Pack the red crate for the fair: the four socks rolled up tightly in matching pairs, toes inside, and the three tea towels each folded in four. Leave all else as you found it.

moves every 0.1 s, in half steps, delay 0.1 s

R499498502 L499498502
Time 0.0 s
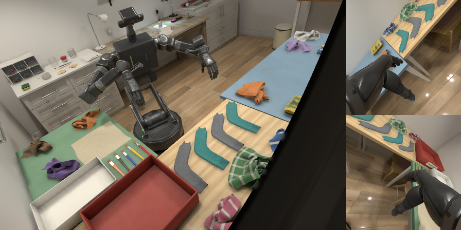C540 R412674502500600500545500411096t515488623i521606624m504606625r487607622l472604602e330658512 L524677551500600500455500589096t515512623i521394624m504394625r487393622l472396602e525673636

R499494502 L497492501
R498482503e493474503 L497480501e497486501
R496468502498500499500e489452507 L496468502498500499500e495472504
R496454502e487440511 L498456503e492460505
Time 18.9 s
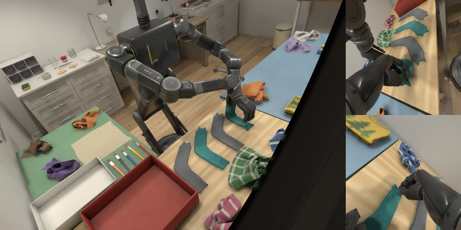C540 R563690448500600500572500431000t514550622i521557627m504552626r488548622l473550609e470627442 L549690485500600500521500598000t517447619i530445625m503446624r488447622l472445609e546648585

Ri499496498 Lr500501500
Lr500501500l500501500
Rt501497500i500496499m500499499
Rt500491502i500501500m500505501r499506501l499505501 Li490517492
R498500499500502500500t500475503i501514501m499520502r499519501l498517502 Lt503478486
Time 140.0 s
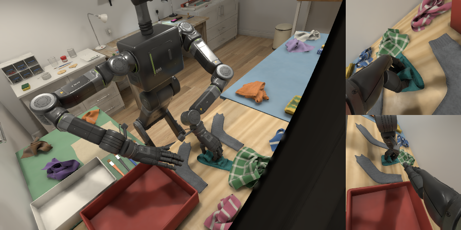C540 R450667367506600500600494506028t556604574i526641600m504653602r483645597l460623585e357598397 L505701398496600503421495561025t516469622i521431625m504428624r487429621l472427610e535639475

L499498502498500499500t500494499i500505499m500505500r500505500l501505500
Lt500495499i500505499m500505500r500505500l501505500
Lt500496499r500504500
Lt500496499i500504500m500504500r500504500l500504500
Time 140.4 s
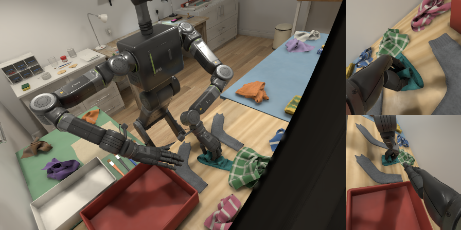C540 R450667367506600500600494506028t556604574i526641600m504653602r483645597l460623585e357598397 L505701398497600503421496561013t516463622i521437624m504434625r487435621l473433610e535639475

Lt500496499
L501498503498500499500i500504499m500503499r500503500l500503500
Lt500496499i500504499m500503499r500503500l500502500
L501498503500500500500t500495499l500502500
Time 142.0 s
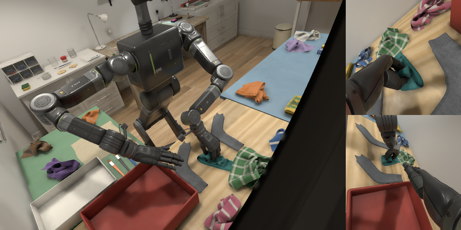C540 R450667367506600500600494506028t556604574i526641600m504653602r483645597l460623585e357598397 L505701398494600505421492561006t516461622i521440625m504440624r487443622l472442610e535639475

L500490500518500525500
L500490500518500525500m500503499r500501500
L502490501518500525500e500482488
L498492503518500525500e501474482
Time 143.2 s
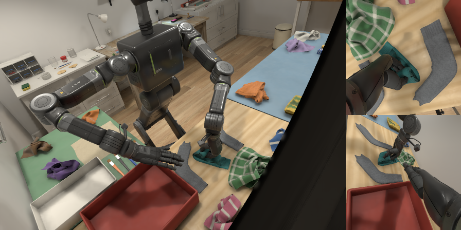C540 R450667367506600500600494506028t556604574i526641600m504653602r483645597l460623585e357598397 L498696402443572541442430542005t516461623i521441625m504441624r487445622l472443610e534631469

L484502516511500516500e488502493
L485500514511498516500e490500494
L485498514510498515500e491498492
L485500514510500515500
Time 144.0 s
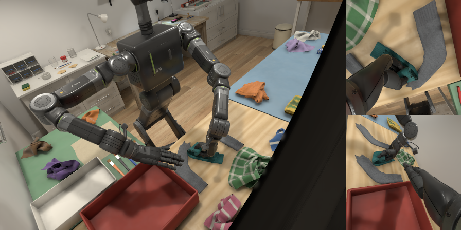C540 R450667367506600500600494506028t556604574i526641600m504653602r483645597l460623585e357598397 L491696407429551549459414529005t515461623i521441625m504441624r487445622l472443610e530632468

hold
L502500504498496496500
L505500503497490493500
L505500503497488493500
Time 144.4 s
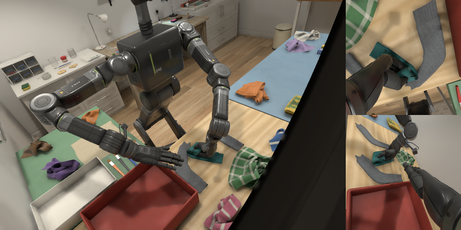C540 R450667367506600500600494506028t556604574i526641600m504653602r483645597l460623585e357598397 L491697407429551548458414529005t515461623i521441625m504441624r487445622l472443610e530633468

L503498502496488495500
L503500502495488492500
L505500503493488491500
L503498502491492483500t501495499i499504499m500502500r500499500l500498500
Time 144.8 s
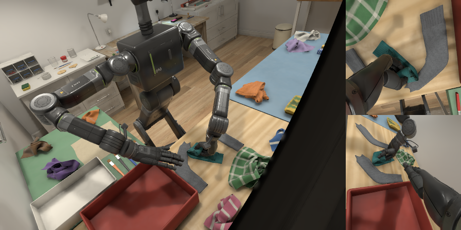C540 R450667367506600500600494506028t556604574i526641600m504653602r483645597l460623585e357598397 L492697407427556540451417527005t515461623i521441625m504441624r487445622l472443610e534633471

L503496502487496476500t500501501i500501500m500500501r500496500l500496500
L502496501485500470500t500505502i500499501m500499501r500495500l500495500
L502496501484500469500t500505501l500495500
L500496500484500469500t500504501i500499500
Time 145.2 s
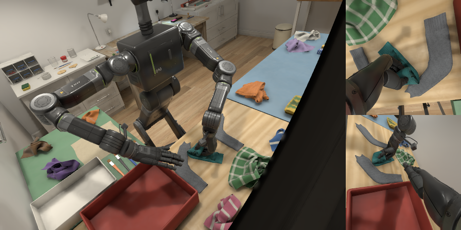C540 R450667367506600500600494506028t556604574i526641600m504653602r483645597l460623585e357598397 L493698407436570532438428532008t515463624i521440625m504440625r487441622l472440610e538632473

L501498503484500469500
L501498503484500469500
L501498503485500470500t500499500e490502494
L501498503485500470500e483516497
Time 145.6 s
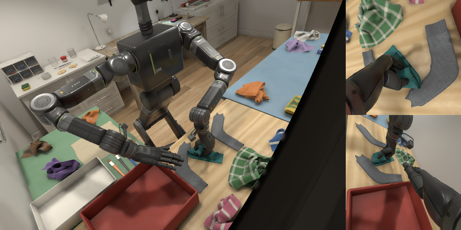C540 R450667367506600500600494506028t556604574i526641600m504653602r483645597l460623585e357598397 L493698406454586523424449539013t515468625i521439625m504440625r487440622l472437610e539630472

L499500502485500470500t500501500i500499500m500499500r500498500l500499500e479522499
L501500503487500471500t500501500e478524498
L501500503488500474500t500502500i500498500m500498500r500498500l500498500e478526501
L501500503488500477500t500502500i500498500m500498500r501498500l500498500e477526503
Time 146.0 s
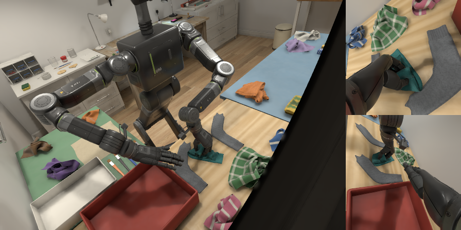C540 R450667367506600500600494506028t556604574i526641600m504653602r483645597l460623585e357598397 L494698406474596513415471543014t515468625i521439625m504439626r487438622l472436610e535634472

L502500501488500477500e476526502
L502502501487500476500t500503500i500497500m500497500r500497500l500497500e475526503
L502502501488500477500t500501500i500499500r500498500l500498500e476526504
L502498501492500486500t500504500i500496500m500495500r500495500l500496500
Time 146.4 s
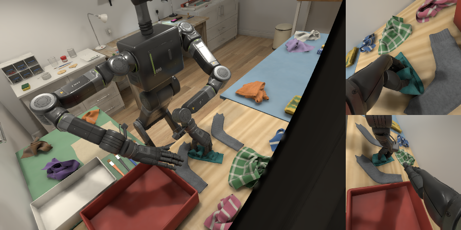C540 R450667367506600500600494506028t556604574i526641600m504653602r483645597l460623585e357598397 L495699405491600504411490545019t515470625i521436625m504437626r488436622l472434610e531639473

L504500500495500492500t500502500i500499500m500498500r500499500l500499500
L507498500t500507499i500494500m500495500r500495500l500495500
L507500500498500496500t500503499i500499500m500499500r500499500l500499500
L505498499498500496500t501509499i500494500m500494500r500494500l500494500
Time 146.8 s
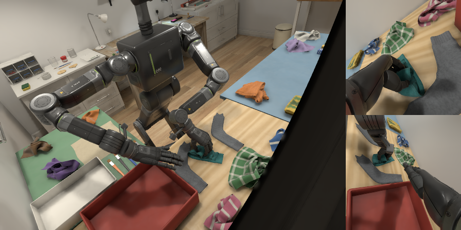C540 R450667367506600500600494506028t556604574i526641600m504653602r483645597l460623585e357598397 L496699405499600500411499545026t515474625i521433625m504433626r488433622l472431610e529641473

L505498499499500495500t501505500i500498500m500498500r500498500l500498500e492508502
L505498499t501510500i500493500m500493500r500493500l500493500
L504500500499500497500t500504500
L504498500t500503500
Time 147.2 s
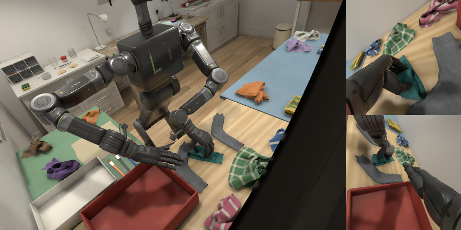C540 R450667367506600500600494506028t556604574i526641600m504653602r483645597l460623585e357598397 L497699404502600499411502545039t515482624i521428626m504428626r488428622l472426610e529642473

Lt500499501
hold
Lt500498500
hold
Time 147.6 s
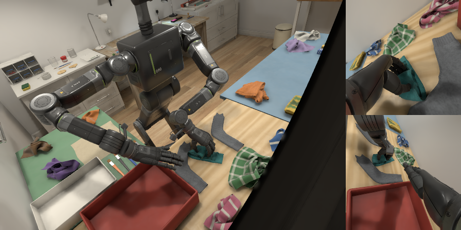C540 R450667367506600500600494506028t556604574i526641600m504653602r483645597l460623585e357598397 L498699404503600499411503545045t515484625i521424626m503424626r488423622l472422610e529642473

hold
L499502502500498500500t499499500
L499504502500496500500t499499500
L498506503500494500500
Lt500499500i500501500m501501500r500504500l500503500
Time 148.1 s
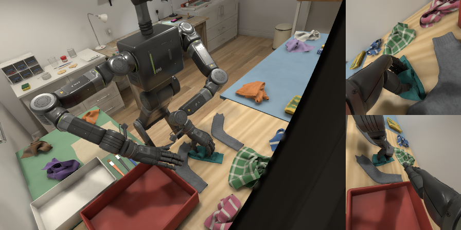C540 R450667367506600500600494506028t556604574i526641600m504653602r483645597l460623585e357598397 L497700404503600499410503544043t515482624i521424626m503424626r488423622l472422610e528642473

L502502501t501495500i500503500m501502500r500507500l500506500
L504500500t500499500i500502500m500502500r500502500l500500499
L505500499r500503500l500503500
L507500500499500502500t500495499i500503499m500502499r500503500l500504500
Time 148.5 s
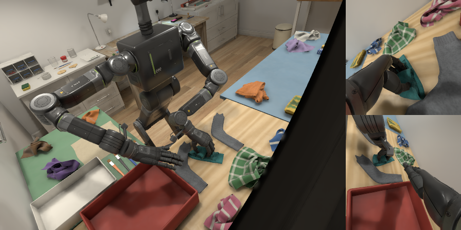C540 R450667368506600500600494506028t556604574i526641600m504653602r483645597l460623585e357598397 L498700404503600499410503543039t515480624i521426625m504426626r488428622l472425609e527643473

L505500499t500499500i500502500m500502500r500502500l500502500
L507500500503500507500t500496500i500505500m500505500r500503500l501504500
L507498500509500517500t500497500
L510494499512500526500i500505500m500505500r500503500l500503500
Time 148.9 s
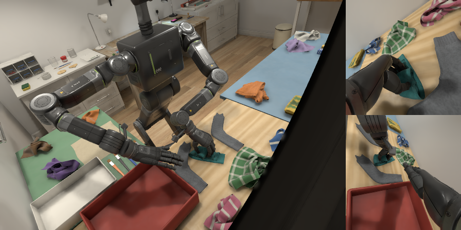C540 R450667367506600500600494506028t556604574i526641600m504653602r483645597l460623585e357598397 L499700404499600501410499543034t515479624i521430625m504429625r488431622l472429609e528643474

L509494496513500529500t500496500m500504500
L509494496513500529500i500503500m500504500r500502500l500502500e515490502
L508494498513500529500t500497500e520480498
L507494500511500525500t500499500i499500500m500501500r500502500l500502500
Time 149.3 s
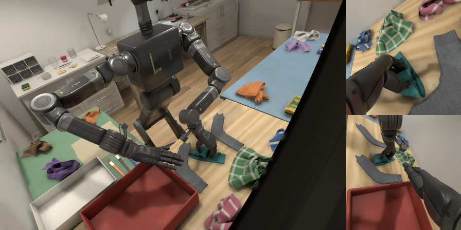C540 R450667367506600500600494506028t556604574i526641600m504653602r483645597l460623585e357598397 L500699403478597510412476541026t515475624i521434625m504434625r488434622l472432609e532642475

L504496500t501495499i500503499m500502499r500506500l500506500e508488498
Lt501490498i500506499m500503499
Lt501487497i500508498m500504499
Lt501489497r500502500l500502500
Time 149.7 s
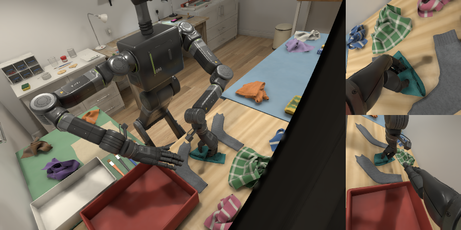C540 R450667367506600500600494506028t556604574i526641600m504653602r483645597l460623585e357598397 L500699403470594514415467540016t516468623i521438625m504437625r488439622l472437609e534639475

Li500504499m500503499r500503500l500502500
Lt500495499i500503500m500503500l500503500
Lt500497500
Lt500500501i500501500r500502500l500502500
Lt500502501i500501500r500503500l500502500
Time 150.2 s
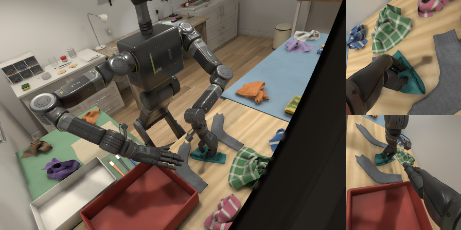C540 R450667367506600500600494506028t556604574i526641600m504653602r483645597l460623585e357598397 L500699403470594514414467540006t516462622i521442624m504441624r488442622l472441609e534639475

Lt499502501l500503500
Lt499503501i500500501
Lr500501500
Lt500502501m500501501r500501500
Ll500501500
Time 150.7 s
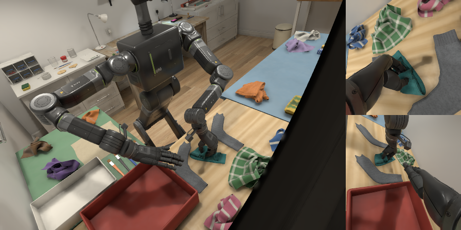C540 R450667367506600500600494506028t556604574i526641600m504653602r483645597l460623585e357598397 L500699403470594514414467540010t515466624i521442625m504441625r488446622l472444609e534639475

Lr500502500
Li500501500m500501500l500502500
Ll500501500
L502496501t500502500i500498500m500498500r500496500l500496500
L504494500502500501500t500501500i500497500m500497500r500493500l500494500e504486493
L505492499t500507500i500490500m500490500r500484500l500486500
L505490499t500502500i500496500m500496500r500493500l500493500
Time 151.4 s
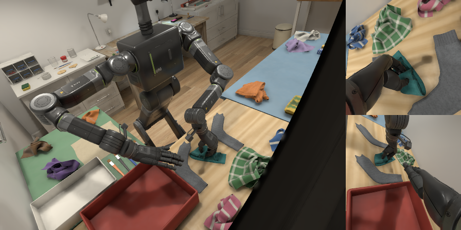C540 R450667367506600500600494506028t556604574i526641600m504653602r483645597l460623585e357598397 L500699403470594514415467540012t515468624i521441625m504441625r488444622l472442609e535638474

L498488503495500490500t500506500i500493500m500493500r500491500l500492500
L492484505489502479500t500502500i500498500m500498500r500498500
L489484507486504473500t500507500i500493500m500493500r500493500l500491500
L489486507486504473500t500502500i500498500m500498500r500498500l500497500
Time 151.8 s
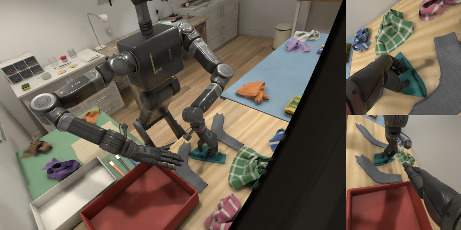C540 R450667367506600500600494506028t556604574i526641600m504653602r483645597l460623585e357598397 L500697403477597511413474541025t515473624i521433625m504433625r488433622l472432610e535637473

L490486505488504474500t500507500i500494500m500494500r500493500l501493500
L487486506488504474500t500503500i500498500m500498500r500498500l501498500
L483494509487504476500t500506500i500494500m500494500r500495499l500495500
L478502513487504478500t500502500i500498500m500498500r500498499l500498500e471524499
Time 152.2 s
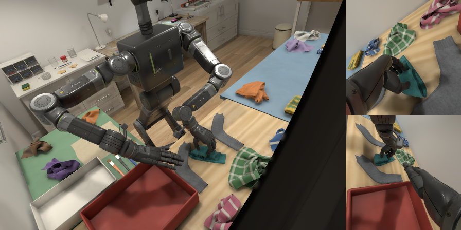C540 R450667367506600500600494506028t556604574i526641600m504653602r483645597l460623585e357598397 L498694403497600502411496545036t515479624i521428625m504428625r488427622l473425610e532636471

L473504514489506479500t500504500i500496500m500496500r500496500l500496500e465536504
L474504512489506479500e465534504
L474504512489506479500t500503500i500497500m500497500r500497500l500497500e466532505
L477504512490506482500t500501500i500499500m500499500r500499500l500500499e467530508
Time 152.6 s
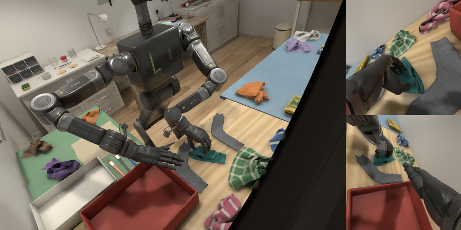C540 R450667367506600500600494506028t556604574i526641600m504653602r483645597l460623585e357598397 L494695405512599493414514548043t515482624i521424625m504424625r487423622l473421610e527642472

L483508509494506487500e476524509
L491510507497504493500t500498500r500503500l500501500e483518509
L494512506498502496500t500494500i500503500m500502500r500506500l500505500e488518509
L495510504498502499500t501489498i500506499m500503499e488516509
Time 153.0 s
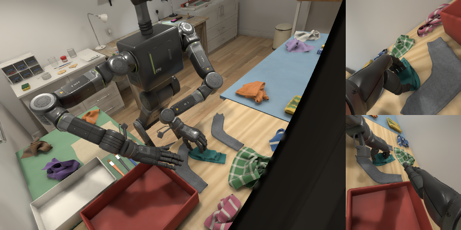C540 R450667368506600500600494506028t556604574i526641600m504653602r483645597l460623585e357598397 L490696407522597487418525551045t515483624i521423625m504423625r487423622l473421609e522647474

L494512506498504499500t501485498i500508499m500505499r500504500l500505500e489516510
L495508504t501488498i500507499m500505499r500503500l500503500e489514510
L498506503498502499500t500495500r500503500l500503500
Lm500503500r500505500l500504500
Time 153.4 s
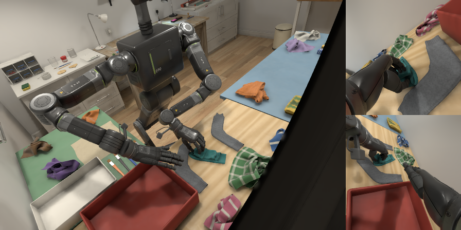C540 R450667367506600500600494506028t556604574i526641600m504653602r483645597l460623585e357598397 L489699407523596486419527552025t516469622i521430625m504427625r488429622l473427609e520650476

Lt499503501l500504500
L502498501500500500500t499503501i500500501r500504500l500504500
Lt499503501
Lt500503501r500502500l500502500
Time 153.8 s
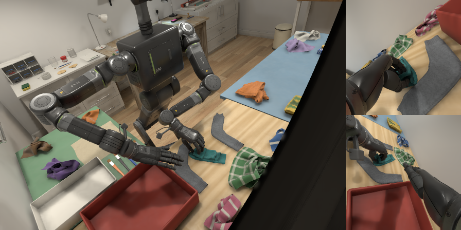C540 R450667367506600500600494506028t556604574i526641600m504653602r483645597l460623585e357598397 L489699407523596485419527552025t515471624i521432625m504430624r488434622l472432609e520651477

Lm500501501r500502500l500502500
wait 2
L502498501499500497500t500498500i500502500m500502500r500501500l500501500
L504500500496500495500t500494498i500504499m500503499r500501500e492510505
L507500500496500495500t501489498i500506499m500504499l500501500e492514509
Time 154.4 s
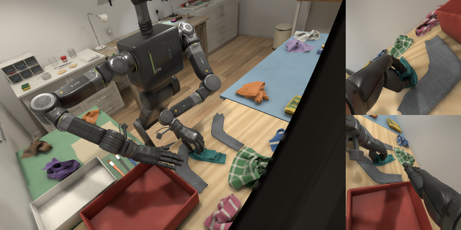C540 R450667368506600500600494506028t556604574i526641600m504653602r483645597l460623585e357598397 L489699407524596485420529552024t515472624i521433625m504432625r488436622l472435609e520651476

L509500501497500493500t501487497i500507499m500504499r500502500l500502500e492514509
L509498501495500492500i500505499e491510507
L507500500494500494500t500493498i500504499m500503500r500503500l500502500e490510508
L507500500496500495500i499504499m500503500r500503500l500503500e490510508
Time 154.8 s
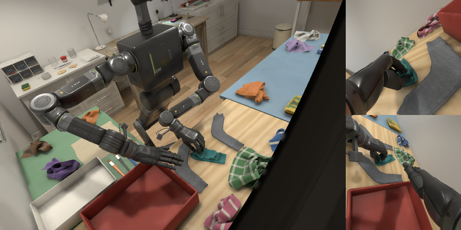C540 R450666368506600500600494506028t556604574i526641600m504653602r483645597l460623585e357598397 L491699407529594482421534551007t517460622i521439624m504436624r488438622l472436609e518654478

L509500501497500493500t500496499m500503500e491510507
L509500501497500493500i500504499m500503499r500502500e493510508
L509500501496500495500t500496499i500504499l500501500e495510509
Lt500495499i500505499r500502500l500501500
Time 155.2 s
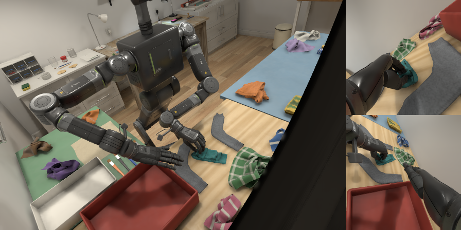C540 R450667368506600500600494506028t556604574i526641600m504653602r483645597l460623585e357598397 L492699407532592480423538550004t516459621i521440624m504439624r488441622l472439609e517656480

Lm500502500
Ll500502500
Lt500494498i500506498m500503500r500501500
Lr500502500l500502500
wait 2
L503492502507498509500e499506506
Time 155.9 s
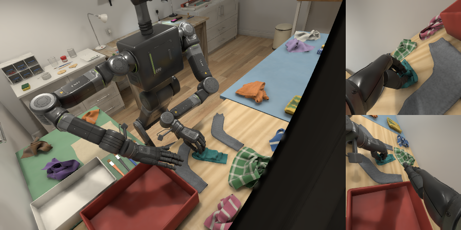C540 R450667368506600500600494506028t556604574i526641600m504653602r483645597l460623585e357598397 L493699407533592479423539550003t516458622i521440625m504441625r488444622l472442609e517656481

L504486500512498519500m500502499
L507484500513498524500
L505484499514496523500i500506498
L505484499514496523500t500493498
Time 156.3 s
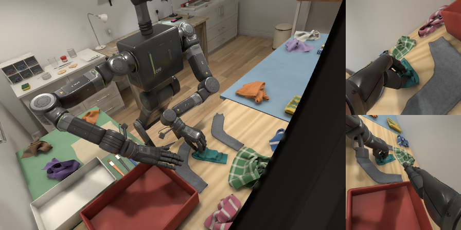C540 R450667368506600500600494506028t556604574i526641600m504653602r483645597l460623585e357598397 L493697407523596485419527551003t516459622i521441625m504441624r488444622l472442609e518657482

L505486499513496524500e512486491
L508486498515496525500e523476486
L510486499517496529500i499507498m501503499r500501500l500501500e526472483
L511488497516496531500e525474485
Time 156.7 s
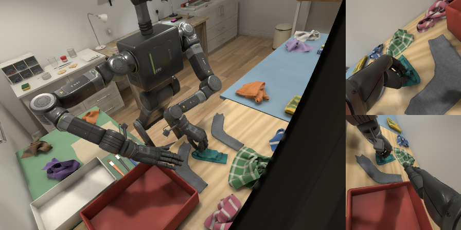C540 R450666367506600500600494506028t556604574i526641600m504653602r483645597l460623585e357598397 L493695406506600496414507551003t516459622i521441624m504441624r488444622l472442609e521654481

L512488496516496531500e524472487
L512490496516496531500t500492497e524472487
L513492498517496529500e523472488
L513496498516494531500e522476490
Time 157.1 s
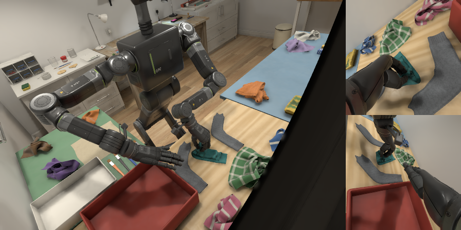C540 R450667367506600500600494506028t556604574i526641600m504653602r483645597l460623585e357598397 L494693406483598509414481547002t516459623i521441625m505442624r488445622l472443609e527649478

L514498497516494531500e521476492
L514500497514494532500e521476492
L514500497514494532500e520476494
L515500498514494532500l500501500e517476494
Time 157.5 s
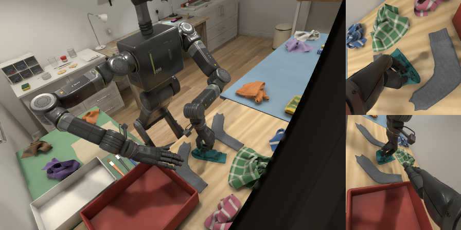C540 R450667367506600500600494506028t556604574i526641600m504653602r483645597l460623585e357598397 L496692405461590519419457540002t516459623i521442624m505442624r488445622l472443609e532644477

L515502498515494530500e514478492
L514500497515494530500e511478490
L514500497513496529500e506480490
L508498498508498519500r500501500e502486492
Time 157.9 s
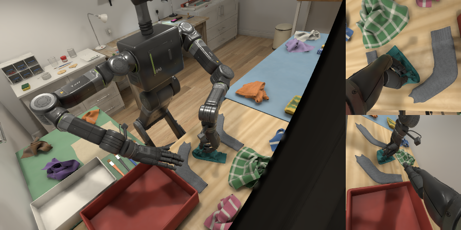C540 R450667367506600500600494506028t556604574i526641600m504653602r483645597l460623585e357599397 L498693405441577526430436531002t516459623i521442624m505442624r488445622l472444609e536639475

L504498500
hold
hold
hold
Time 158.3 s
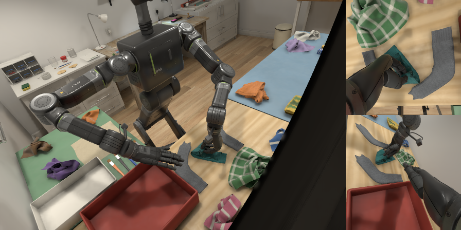C540 R450667367506600500600494506028t556604574i526641600m504653602r483645597l460623585e357598397 L499692404435571528435429528002t515459623i521442624m505442624r488446622l472444609e536637475

hold
L507502500503498507500e500492496
L514506497505498515500e502484489
L516506496508498519500e500480488
L517506494506498517500e496482484
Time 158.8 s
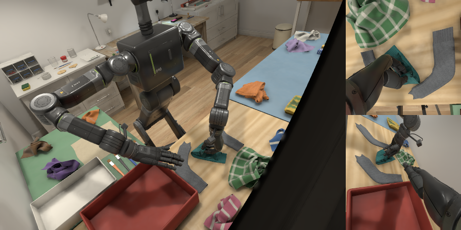C540 R450667367506600500600494506028t556604574i526641600m504653602r483645597l460623585e357598397 L500693404431567529438426526002t515459623i521442624m505442624r488446622l472444609e537636474

L515508495506498513500e490484485
L515508495504498509500e489488484
L515510495504500509500e484488484
L514510497502500508500e484492484
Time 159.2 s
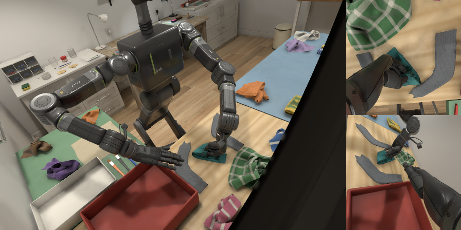C540 R450667367506600500600494506028t556604574i526641600m504653602r483645597l460623585e357598397 L503695402424558531446418521002t515459623i521442624m505442624r488446622l472444609e536632471

L511506497499500502500t501496498i500503499m499500500r500497500l500497500e493492491
L507502500499500495500t500505501i500498501m500496501r500493500l500493500e501492498
L503498502499500495500t500510501i500495501m500494501r500492500l500493500e504494500
L501496503498500496500t499511502i500494501r500492500l500492500
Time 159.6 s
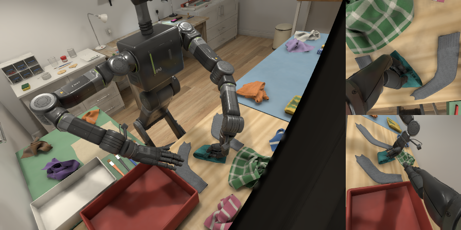C540 R450667367506600500600494506028t556604574i526641600m504653602r483645597l460623585e357598397 L506697401423556531448417521004t516460623i521442625m504441624r488443622l472441609e534631469

L501496503495500492500
L502496501494500487500t500503500i500498500e514490504
L503498502492500481500
L503496502491500476500
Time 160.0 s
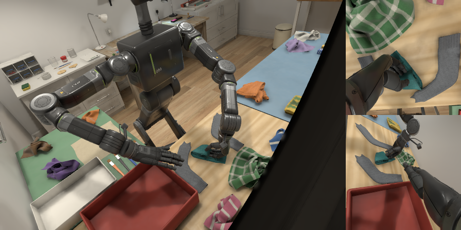C540 R450667367506600500600494506028t556604574i526641600m504653602r483645597l460623585e357599397 L506697401427562530443421523019t515471625i521436626m504437625r488436622l472434609e537630470

L505496503489500475500
L504496500489500475500
L504498500489500472500
L502496501489500472500t500503500i500498500m500497500r500497500l501498500
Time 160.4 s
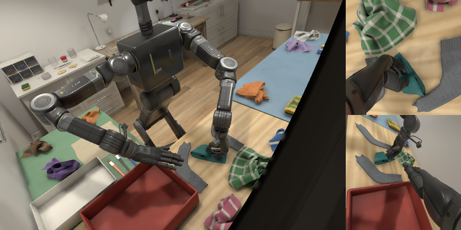C540 R450667367506600500600494506028t556604574i526641600m504653602r483645597l460623585e357599397 L507697401439576525430434528019t515470624i521436625m504436625r488436622l472433609e540628472

L501496503487502471500
L502496501487502471500r500498500
L502498501489502472500l500499500e490506497
L499498502490502473500e485518498
